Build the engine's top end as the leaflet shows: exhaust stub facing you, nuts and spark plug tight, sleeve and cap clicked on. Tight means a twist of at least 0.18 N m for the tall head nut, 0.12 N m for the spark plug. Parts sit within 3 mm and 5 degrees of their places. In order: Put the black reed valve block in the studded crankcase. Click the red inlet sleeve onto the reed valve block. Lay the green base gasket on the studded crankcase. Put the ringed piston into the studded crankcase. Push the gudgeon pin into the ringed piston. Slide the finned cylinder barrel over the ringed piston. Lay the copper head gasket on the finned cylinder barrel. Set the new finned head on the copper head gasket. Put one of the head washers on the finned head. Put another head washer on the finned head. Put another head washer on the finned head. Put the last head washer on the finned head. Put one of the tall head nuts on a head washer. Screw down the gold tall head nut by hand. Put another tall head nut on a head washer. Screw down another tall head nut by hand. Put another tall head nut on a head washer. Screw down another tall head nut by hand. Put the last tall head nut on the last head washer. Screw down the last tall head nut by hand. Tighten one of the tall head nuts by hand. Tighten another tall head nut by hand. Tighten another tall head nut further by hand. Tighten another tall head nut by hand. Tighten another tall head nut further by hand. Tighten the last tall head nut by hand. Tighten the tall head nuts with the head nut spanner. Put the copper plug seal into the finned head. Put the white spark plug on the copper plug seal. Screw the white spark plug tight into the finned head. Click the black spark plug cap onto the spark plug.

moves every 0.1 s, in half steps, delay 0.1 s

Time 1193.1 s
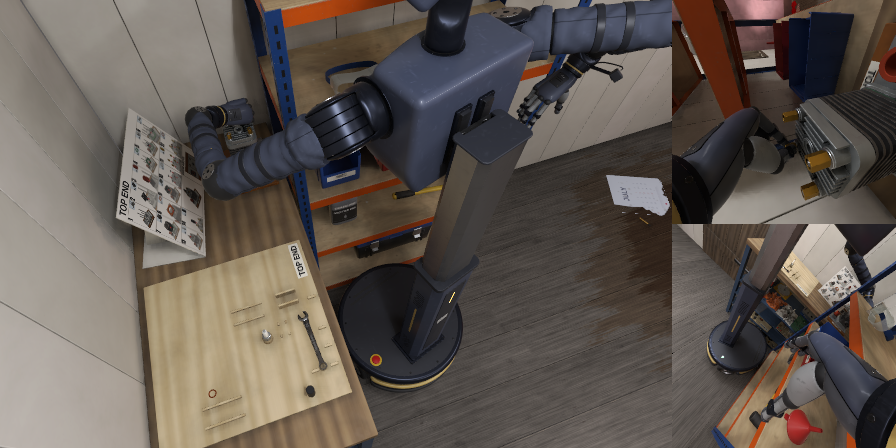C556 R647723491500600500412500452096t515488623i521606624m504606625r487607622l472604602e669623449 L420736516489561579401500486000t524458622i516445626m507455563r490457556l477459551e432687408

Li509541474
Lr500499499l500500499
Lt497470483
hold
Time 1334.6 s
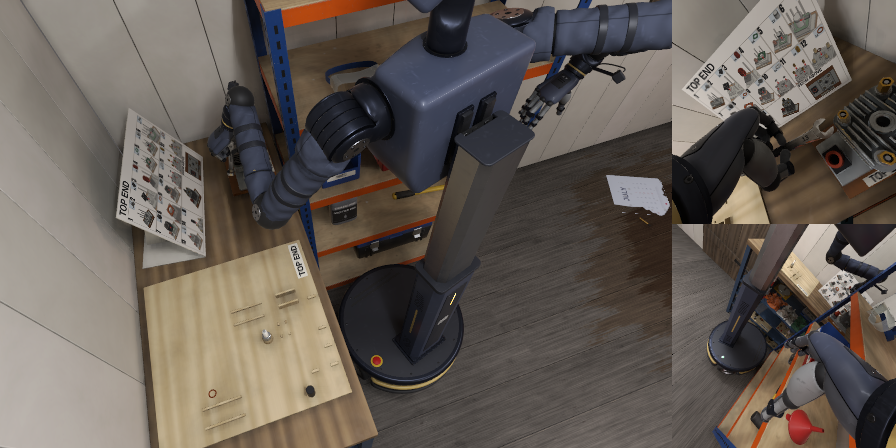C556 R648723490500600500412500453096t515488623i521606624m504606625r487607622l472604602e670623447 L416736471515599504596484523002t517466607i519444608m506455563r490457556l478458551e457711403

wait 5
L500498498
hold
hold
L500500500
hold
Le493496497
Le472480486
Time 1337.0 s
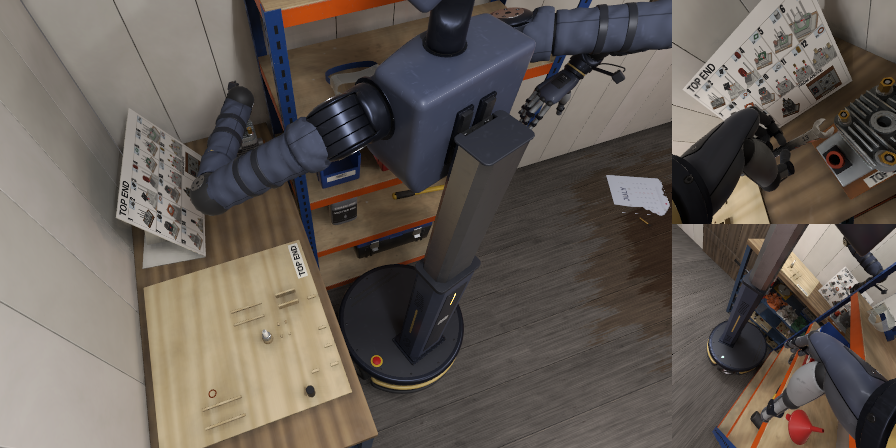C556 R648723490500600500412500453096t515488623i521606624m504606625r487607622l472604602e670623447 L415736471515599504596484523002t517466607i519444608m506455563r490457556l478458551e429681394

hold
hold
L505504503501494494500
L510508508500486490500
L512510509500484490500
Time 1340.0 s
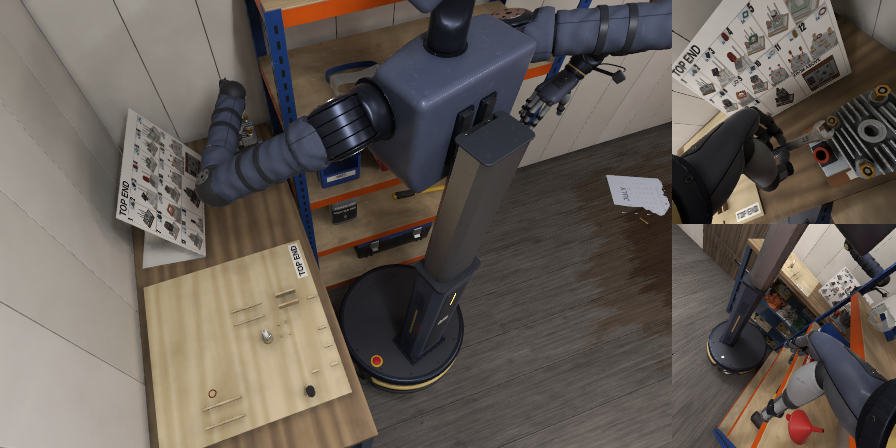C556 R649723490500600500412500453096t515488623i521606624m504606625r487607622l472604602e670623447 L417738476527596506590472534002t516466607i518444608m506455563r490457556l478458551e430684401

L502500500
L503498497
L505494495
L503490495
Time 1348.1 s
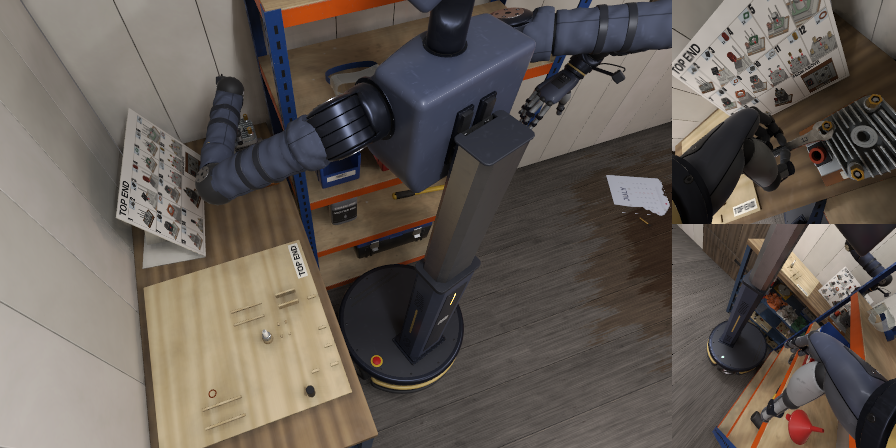C556 R648723490500600500412500453096t515488623i521606624m504606625r487607622l472604602e670623447 L416737478528595509588470537002t518466607i519444609m506455563r490457556l478458551e430684403

L504498493
L507500488
L509500488
L508500484
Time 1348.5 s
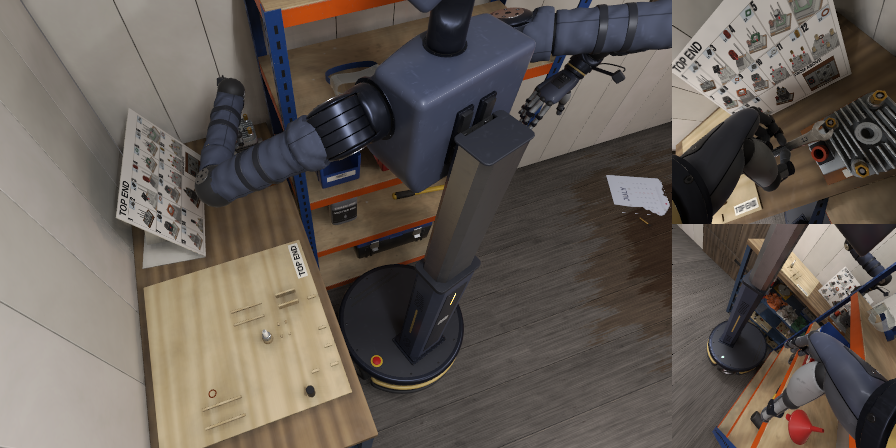C556 R648723490500600500412500453096t515488623i521606624m504606625r487607622l472604602e670623447 L417737477528595509588470537002t518466607i519444609m506455563r490457556l478458551e430684401

L510498483
L507498488
hold
hold
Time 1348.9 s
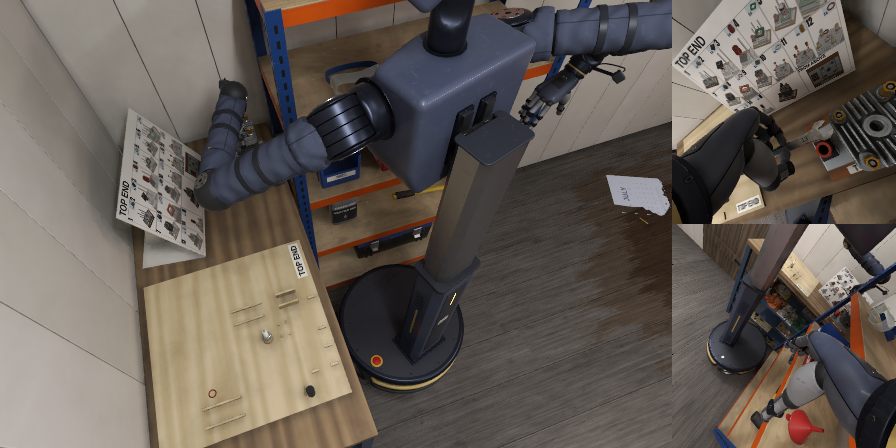C556 R648723490500600500412500453096t515488623i521606624m504606625r487607622l472604602e670623447 L419737474528595509588470537002t518466607i519444609m506455563r490457556l478458551e430684398

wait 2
Le497494503
L500500500e486478503
Le480464503
Le478460503
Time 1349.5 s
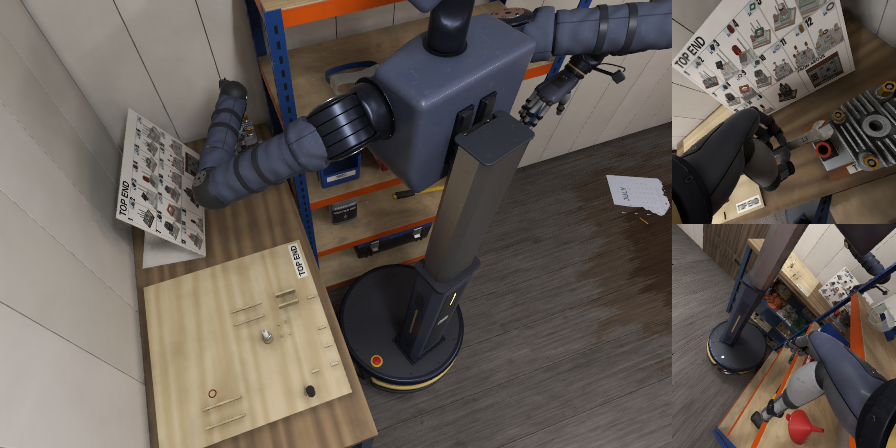C556 R648723490500600500412500453096t515488623i521606624m504606625r487607622l472604602e670623447 L419737474528595509588470537002t518466607i519444609m506455563r490457556l478458551e429682398

Le481460505
Le481458507
Le483460508
Le485464508
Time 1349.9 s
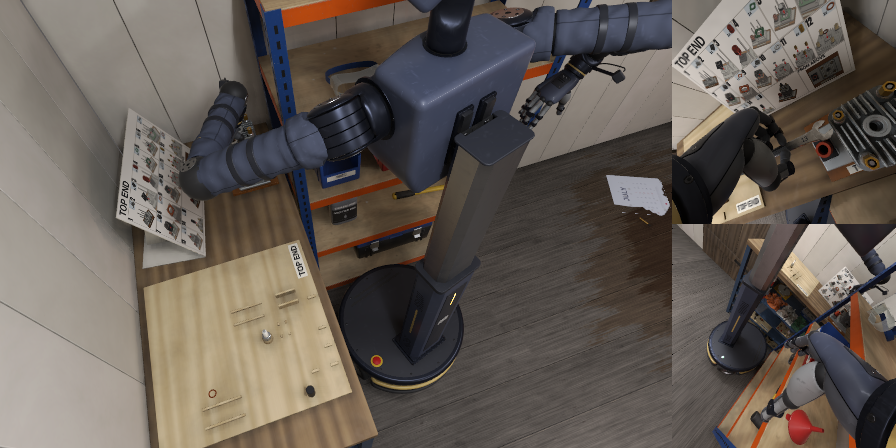C556 R648723490500600500412500453096t515488623i521606624m504606625r487607622l472604602e670623447 L419737474528595509588470537002t518466607i519444609m506455563r490457556l478458551e424673399

hold
hold
hold
L509496502494508499500
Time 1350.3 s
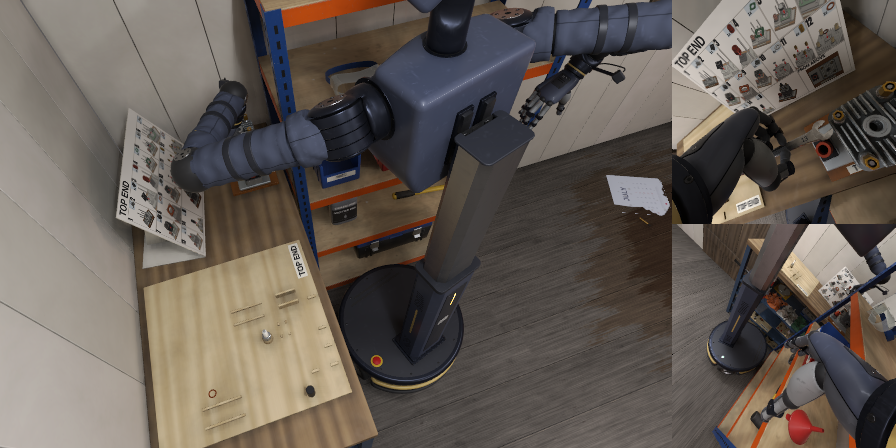C556 R648723490500600500412500453096t515488623i521606624m504606625r487607622l472604602e670623447 L419737474528595509588470537002t518466607i519444609m506455563r490457556l478458551e422668400

L518492508490518500500
L524490513490522500500
L526492513489520498500
L526494513492516500500
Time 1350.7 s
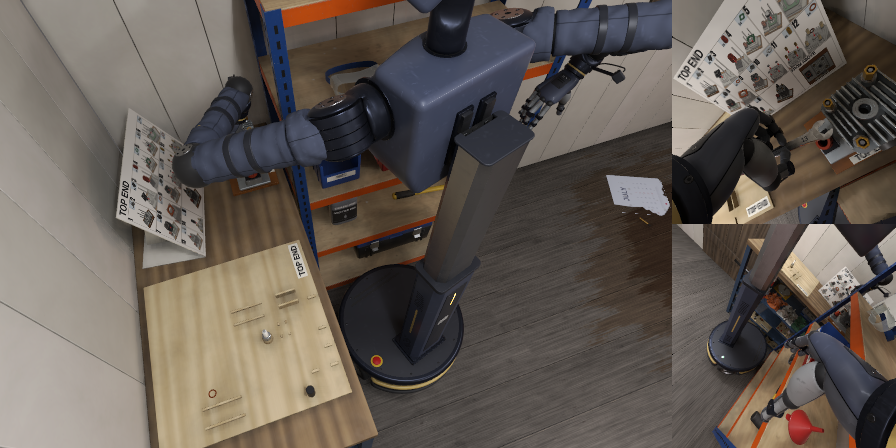C556 R648723490500600500412500453096t515488623i521606624m504606625r487607622l472604602e670623447 L422736475529596501591472529002t518466607i519444609m506455563r490457556l478458551e423668403

L526496513494514499500
L522498513494510499500
L519500512496508499500
L510500508498504500500
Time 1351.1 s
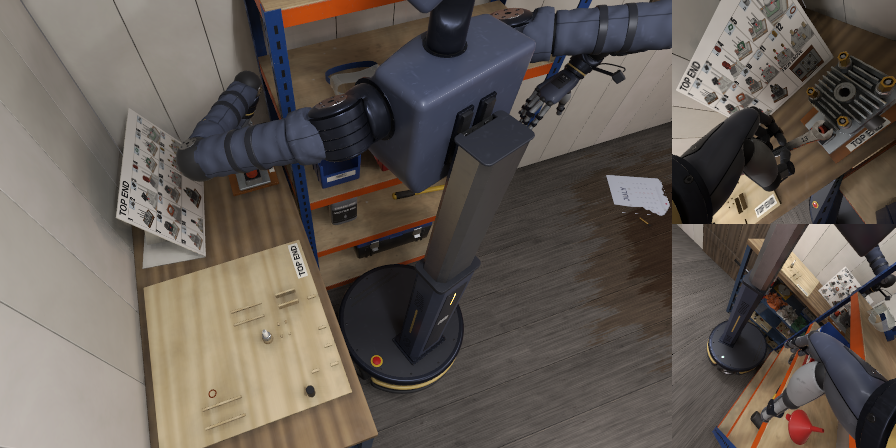C556 R648723490500600500412500453096t515488623i521606624m504606625r487607622l472604602e670623447 L428735478529595491594473521002t518466607i519444609m506455563r490457556l478458551e423669408

hold
hold
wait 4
L500498502
L499496506500502500500
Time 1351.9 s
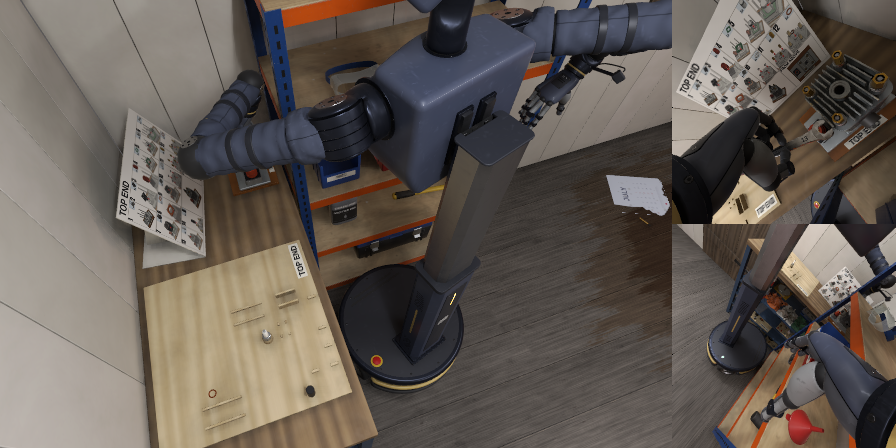C556 R648723490500600500412500453096t515488623i521606624m504606625r487607622l472604602e670623447 L429735479529595491594473520002t518466607i519444609m506455563r490457556l478458551e424670410

L500496508e498490509
L500498508e500494508
L498498509e501500506
L498500509e501500506
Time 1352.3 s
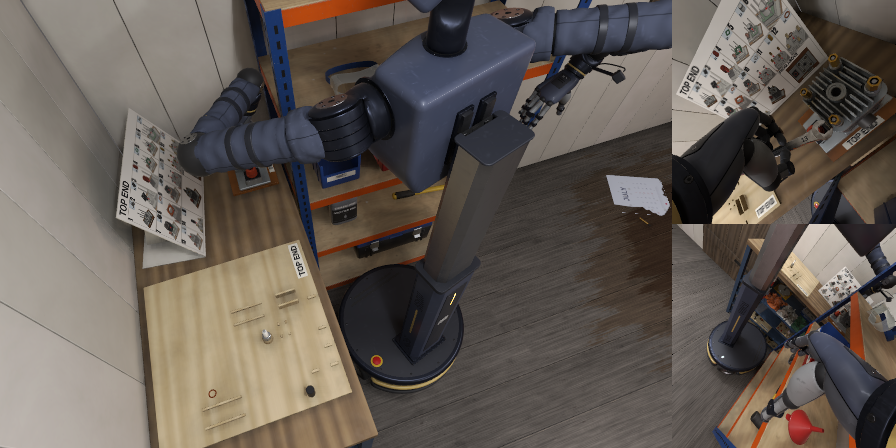C556 R648723490500600500412500453096t515488623i521606624m504606625r487607622l472604602e670623447 L429734480529595490595473519002t518466607i519444609m506455563r490457556l478458551e423669411

L498500509
L497500507
hold
hold
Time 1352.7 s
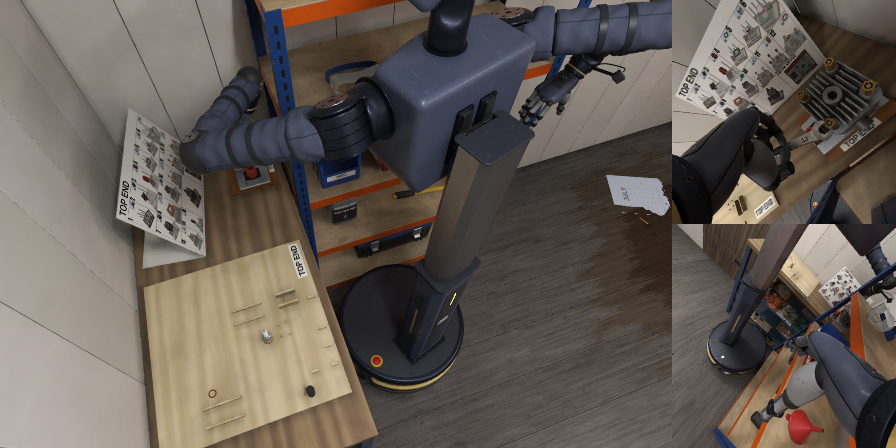C556 R648723490500600500412500453096t515488623i521606624m504606625r487607622l472604602e670623447 L428734482529595490594473519002t518466607i519444609m506455563r490457556l478458551e424669413

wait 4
L499498502
L497498505502502500500
L497498507
L497500507
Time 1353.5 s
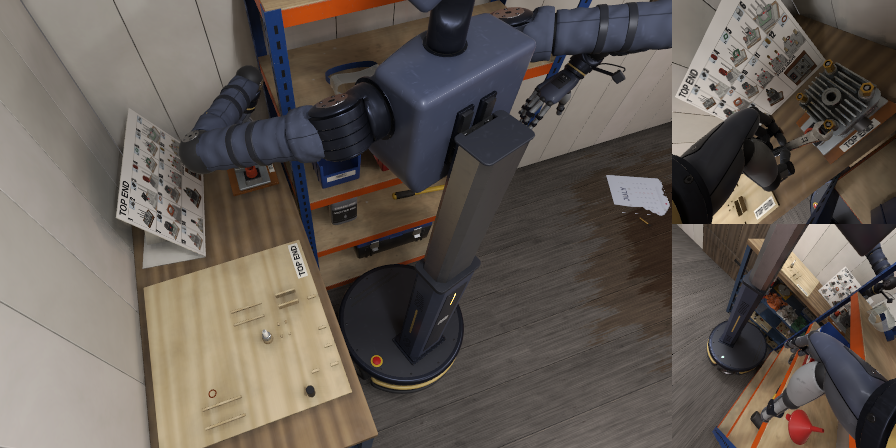C556 R648723490500600500412500453096t515488623i521606624m504606625r487607622l472604602e670623447 L428734482529595490595473519002t518466607i519444609m506455563r490457556l478458551e424669413

L498500509t500495497i501507496
L496500509
hold
hold
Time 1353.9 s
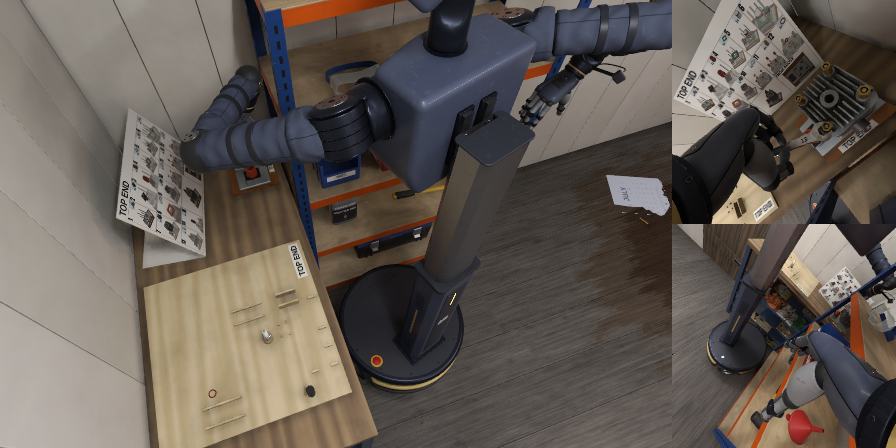C556 R649723490500600500412500453096t515488623i521606624m504606625r487607622l472604602e670623447 L427734483529595491595473518002t517466607i518443609m506455563r490457556l478458551e424669414

hold
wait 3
L501500504500496500500
L501500506500494500500
L503500505500492500500
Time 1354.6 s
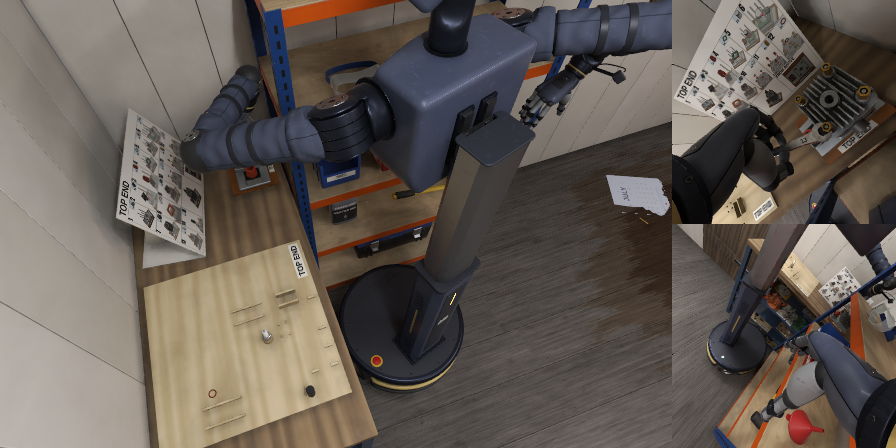C556 R649723490500600500412500453096t515488623i521606624m504606625r487607622l472604602e670623447 L427734483529595491594473519002t516466607i518443609m506455563r490457556l478458551e424669414

L505500505500492500500
hold
hold
hold
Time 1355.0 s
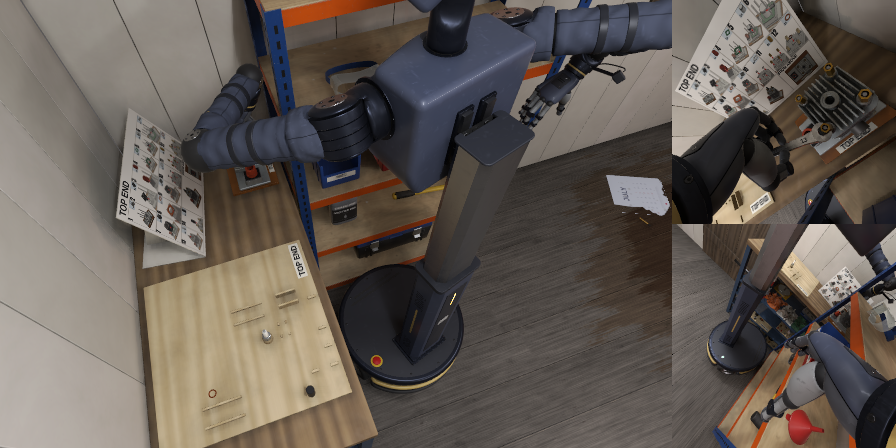C556 R648723490500600500412500453096t515488623i521606624m504606625r487607622l472604602e670623447 L428734484529595493593473523002t517466607i518443609m506455563r490457556l478458551e424669415

hold
hold
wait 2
L499500502
hold
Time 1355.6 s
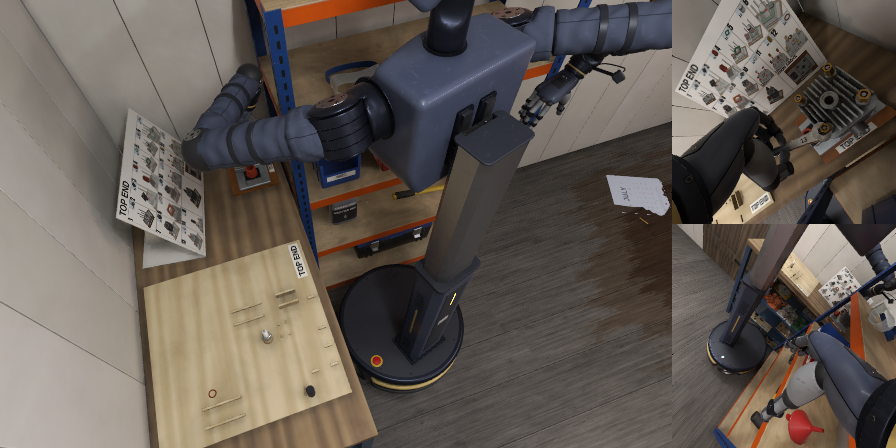C556 R648723490500600500412500453096t515488623i521606624m504606625r487607622l472604602e670623447 L428734484529595493593473523002t517466607i518443609m506455563r490457556l478458551e424669415

L499498502
hold
hold
L500500502
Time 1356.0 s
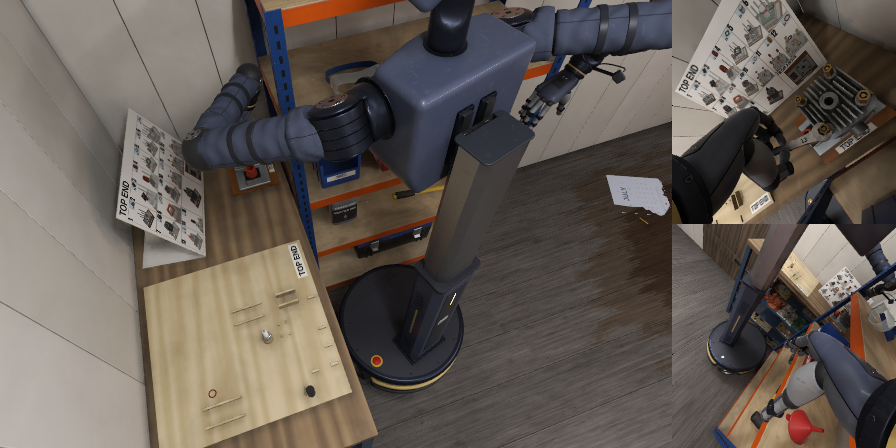C556 R648723490500600500412500453096t515488623i521606624m504606625r487607622l472604602e670623447 L428734485529595493593473523002t517466607i518443609m506455563r490457556l478458551e425669415

hold
hold
L496500501500504500500
L494500499500508500500
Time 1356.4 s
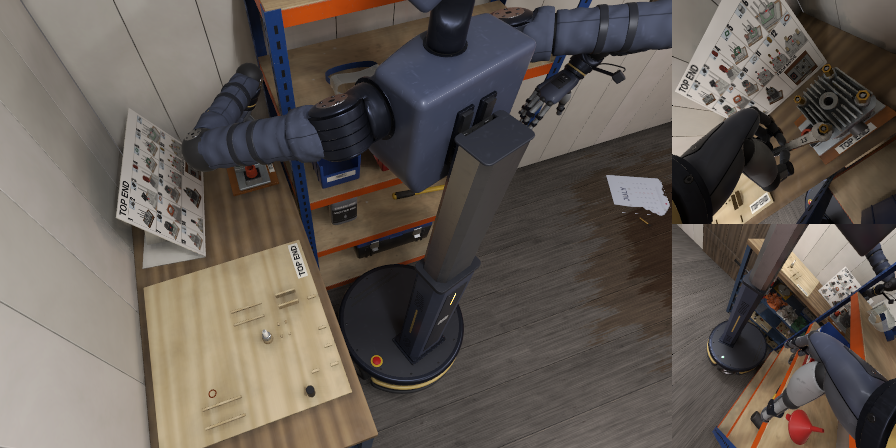C556 R648723490500600500412500453096t515488623i521606624m504606625r487607622l472604602e670623447 L428734485529595493593473523002t517466607i518443609m506455563r490457556l478458551e425669415

L496500499500506500500
hold
hold
L494500499500504500500
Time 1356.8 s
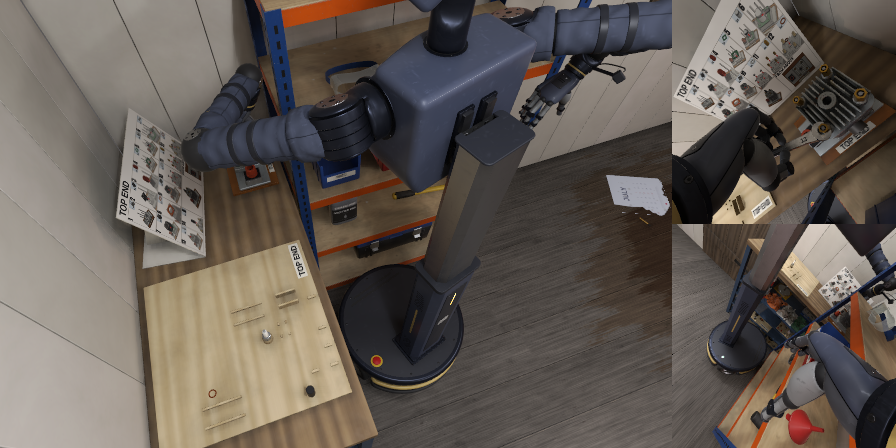C556 R649723490500600500412500453096t515488623i521606624m504606625r487607622l472604602e670623447 L428734485529595491594473520002t517466607i518444609m506455563r490457556l478458551e424669415

L492500500500508500500
hold
hold
hold
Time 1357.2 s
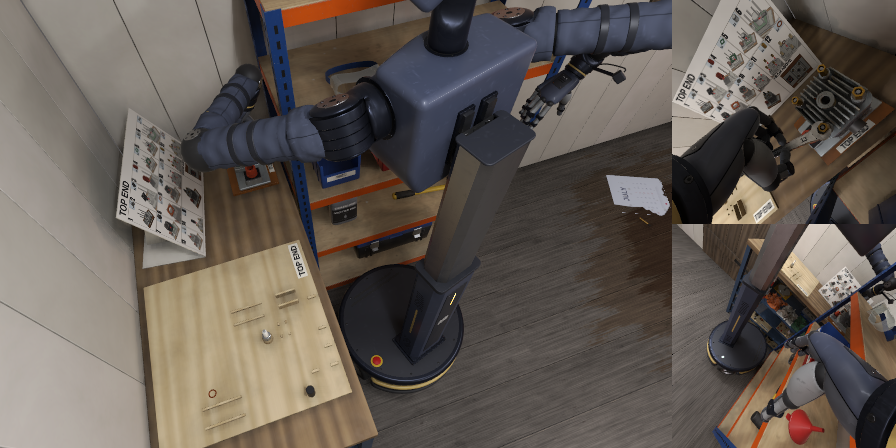C556 R649723490500600500412500453096t515488623i521606624m504606625r487607622l472604602e670623447 L427734485529595490595473516002t517467607i518444609m506455563r490457556l478458551e424669414

L492500500500504500500
L490500500500508500500
hold
hold
hold
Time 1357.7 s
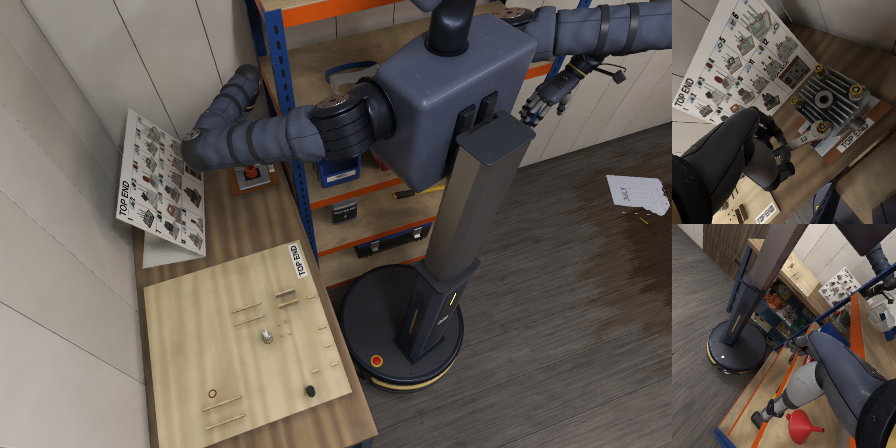C556 R649723490500600500412500453096t515488623i521606624m504606625r487607622l472604602e670623447 L427734485529595489595473513003t518467607i518444609m506455563r490457556l478458551e424669414

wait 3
L490500500500502500500
L490500500500504500500
hold
L490500500
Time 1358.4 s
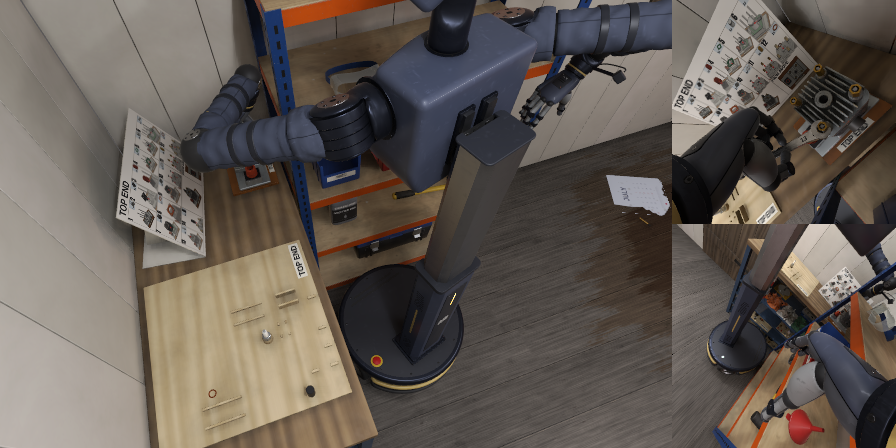C556 R649723490500600500412500453096t515488623i521606624m504606625r487607622l472604602e670623447 L427734485529595489595472511003t518467607i518444609m506455563r490457556l478458551e424669414

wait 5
L494500499500494502500
L498500500500488502500
L500500500500486500500
L502500500500486500500
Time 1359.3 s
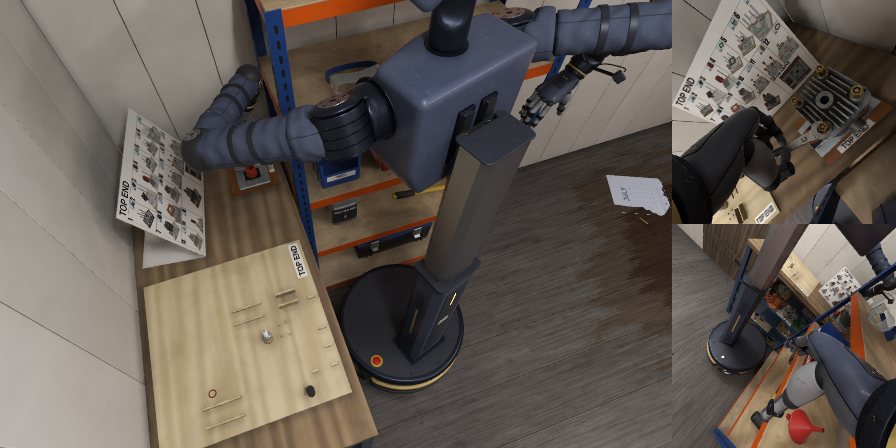C556 R649723490500600500412500453096t515488623i521606624m504606625r487607622l472604602e670623447 L427734485528595490595473515003t517467607i518444609m506455563r490457556l478458551e424669414

L502500500500490500500
hold
hold
L501500498
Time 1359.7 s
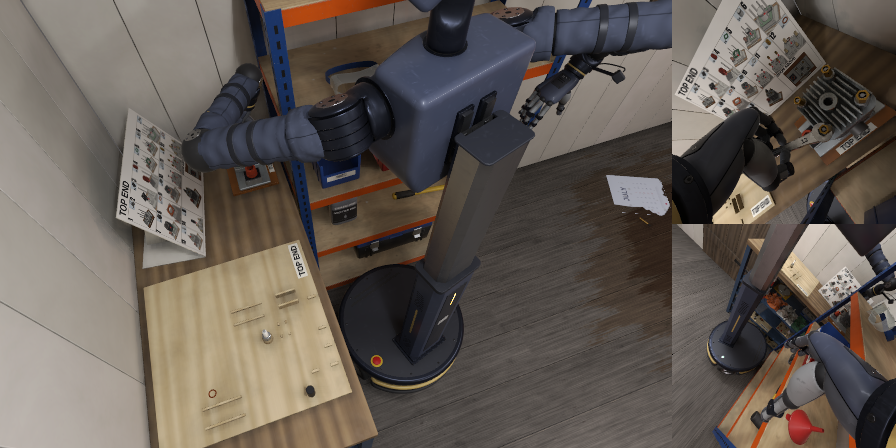C556 R648723490500600500412500453096t515488623i521606624m504606625r487607622l472604602e670623447 L427734485529595492594473521002t517467607i518444609m506455563r490457556l478458551e425670415

L501500496
L503500493
L503498493
L503498493
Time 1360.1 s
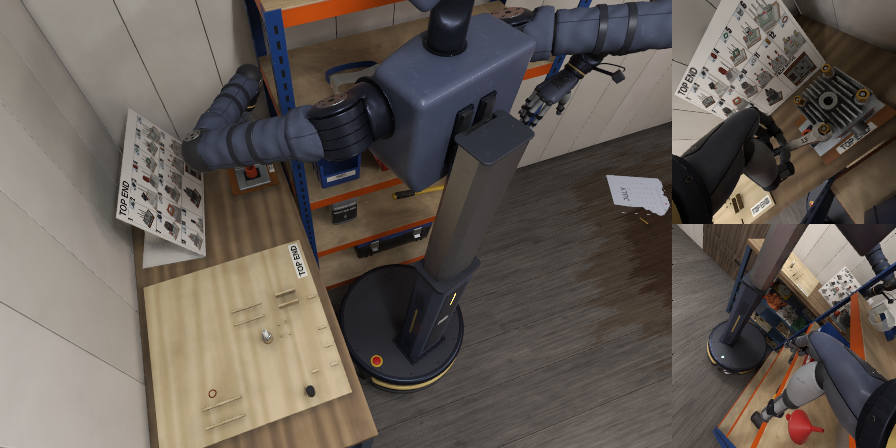C556 R648723490500600500412500453096t515488623i521606624m504606625r487607622l472604602e670623447 L428734484529595492594473521002t517467607i518444609m506455563r490457556l478458551e424670414

hold
hold
hold
hold
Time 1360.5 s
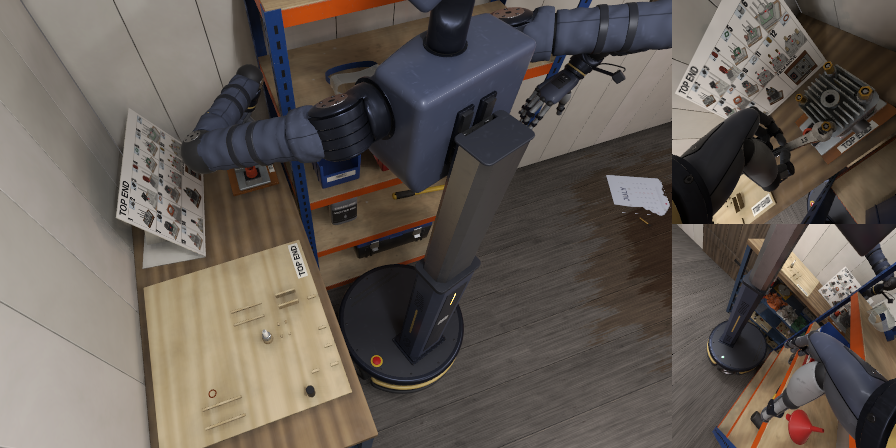C556 R648723490500600500412500453096t515488623i521606624m504606625r487607622l472604602e670623447 L428734483529595492594473521002t517467607i518444608m506455563r490457556l478458551e424670414

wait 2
L500500498
L501500494
L504498491
L504498489
L503496487
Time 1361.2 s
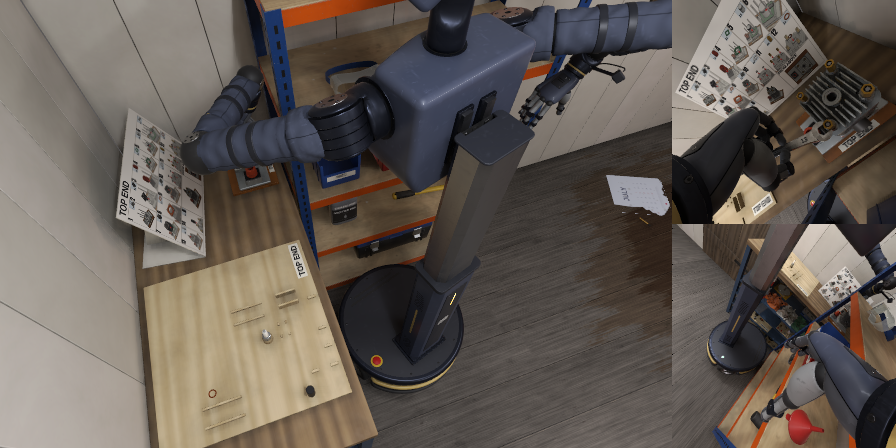C556 R648723490500600500412500453096t515488623i521606624m504606625r487607622l472604602e670623447 L429734482529595492594473521002t517467607i519444608m506455563r490457556l478458551e424670413

L504496489
hold
hold
L500498500
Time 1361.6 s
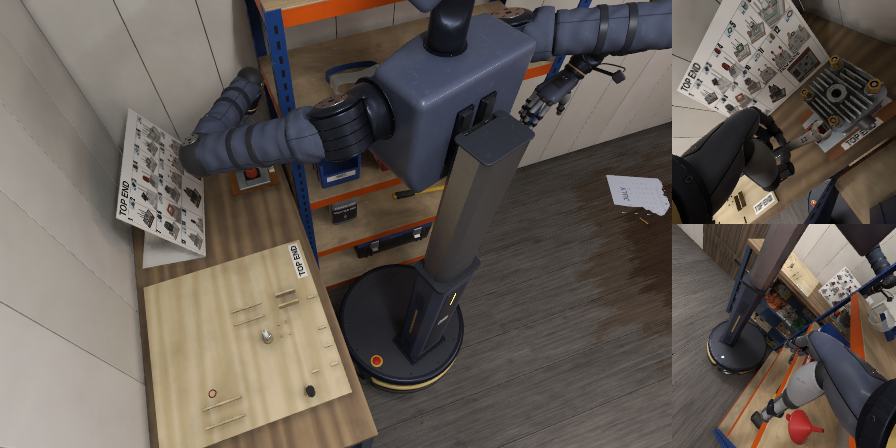C556 R648723490500600500412500453096t515488623i521606624m504606625r487607622l472604602e670623447 L429734480529595492594473521002t517467607i519445607m506455563r490457556l478458551e424669411

hold
L500496498
L500484498
L498470499500502500500
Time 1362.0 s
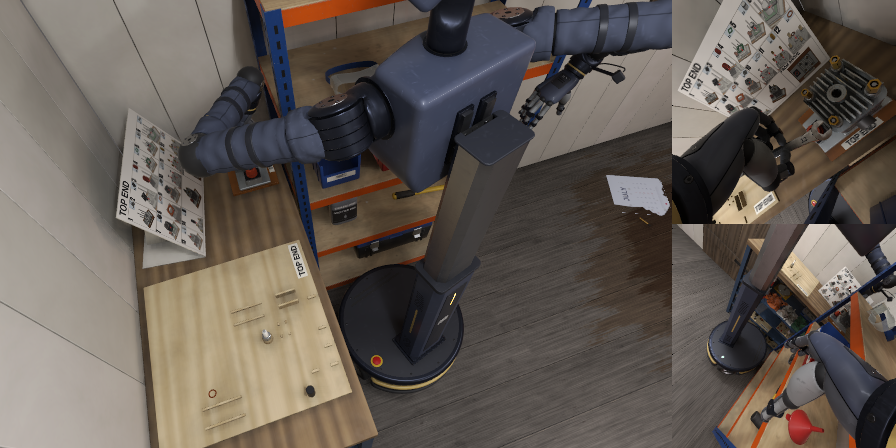C556 R648723490500600500412500453096t515488623i521606624m504606625r487607622l472604602e670623447 L429733480529595492594473521002t517467607i519445607m506455563r490457556l478458551e424669411

L489470507500512500500e492480502
L481480517500522500500e493480506
L475492524500528500500
L470498530500532500500
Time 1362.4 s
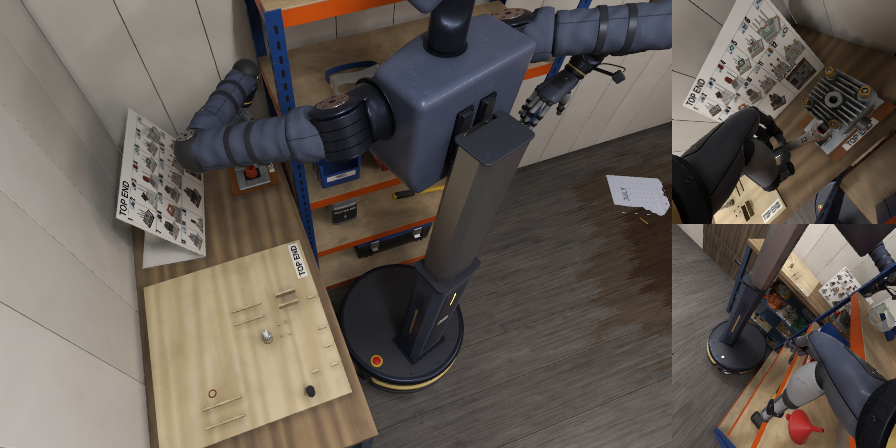C556 R649723490500600500412500453096t515488623i521606624m504606625r487607622l472604602e670623447 L426728482528595489596473510002t517467607i519445607m506455563r490457556l478458551e422666411

L468502530500534500500
L468502530500534500500
L468500530500534500500t501494496i501505498
L470500530500534502500
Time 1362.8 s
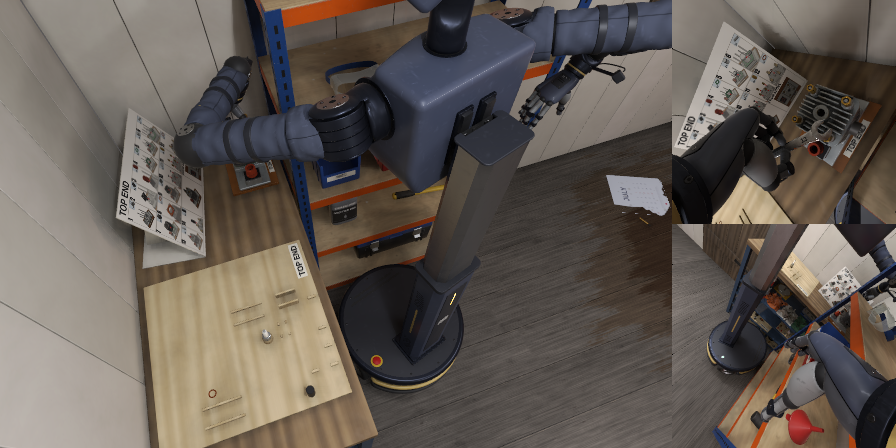C556 R648723490500600500412500453096t515488623i521606624m504606625r487607622l472604602e670623447 L419728489525595481595473486002t517467607i519445607m506455563r490457556l478458551e422664414

L470500530500532502500
L470500530500532500500
L468500530500534500500
L470504528500532502500
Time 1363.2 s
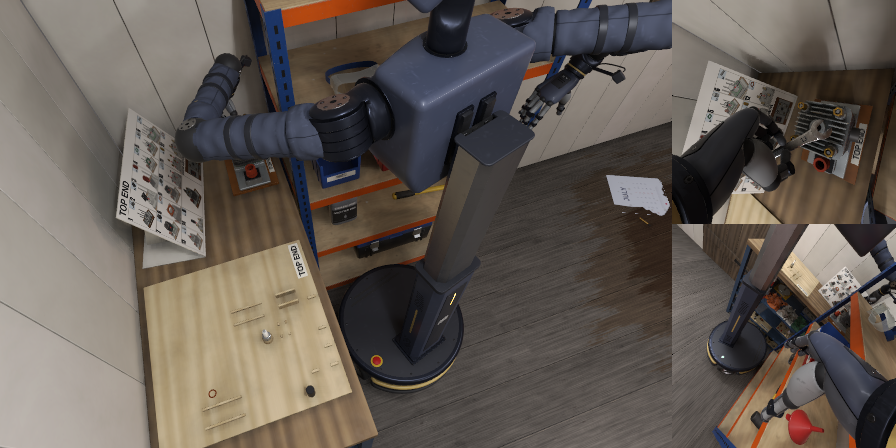C556 R648723490500600500412500453096t515488623i521606624m504606625r487607622l472604602e670623447 L412728495519595475589473463002t518467607i519445607m506455563r490457556l478458551e423664417

L476512522500526502500
L483522516502518500500e502498510
L492526508502510500500e502500508
L499522502e503508503
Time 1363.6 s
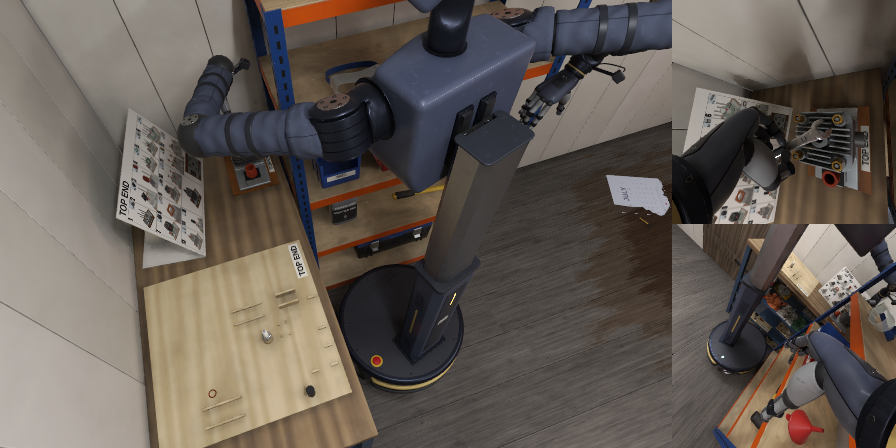C556 R648723490500600500412500453096t515488623i521606624m504606625r487607622l472604602e670623447 L407732499514595472581473448002t518467607i519445607m506455563r490457556l478458551e423663420

hold
L500504498
hold
hold
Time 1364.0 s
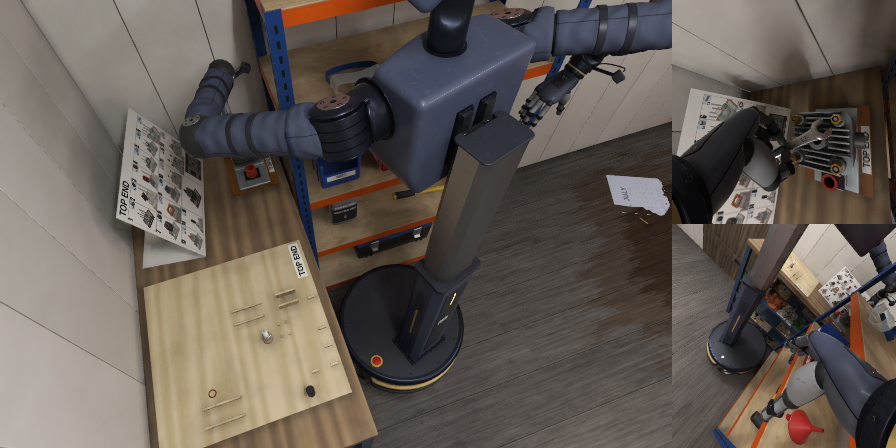C556 R648723490500600500412500453096t515488623i521606624m504606625r487607622l472604602e670623447 L407734499514595473581473447002t518467607i519445607m506455563r490457556l478458551e424664420

L500498500
hold
Lt501493496i501504499
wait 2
L499500504494506493500
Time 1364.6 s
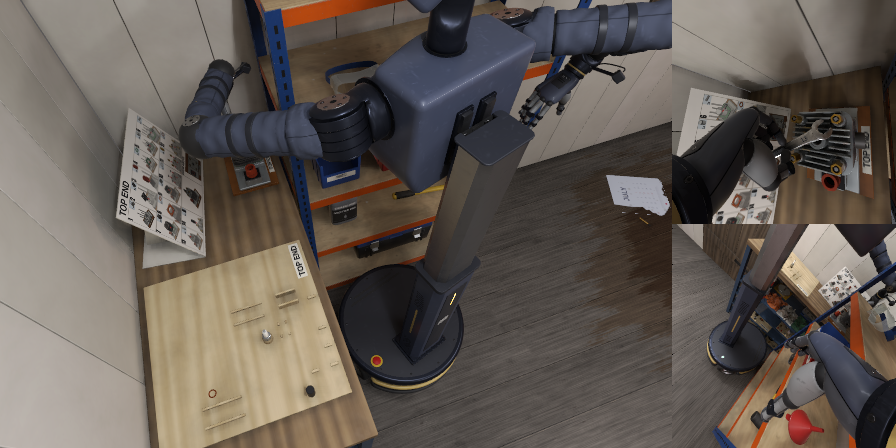C556 R648723490500600500412500453096t515488623i521606624m504606625r487607622l472604602e670623447 L407734499514595473581473447002t518467607i519445608m506455563r490457556l478458551e424664420

L498500509491512486500
L501500512493510487500
L503502512496506491500
L504500509497504497500
